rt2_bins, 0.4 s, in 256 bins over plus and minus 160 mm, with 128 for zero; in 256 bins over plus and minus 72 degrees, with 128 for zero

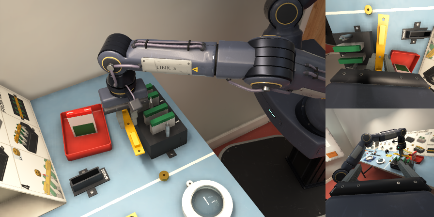R 222 -141 1185, 55 82 -15, 81 -57 -13, 110. L 642 99 963, 1 0 -100, 99 14 1, 23. Camera 653 658 1603, -13 -67 -73, -97 22 -3

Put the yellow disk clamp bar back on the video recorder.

0 128 128 128 128 128 128 0 84 94 161 128 128 138 255
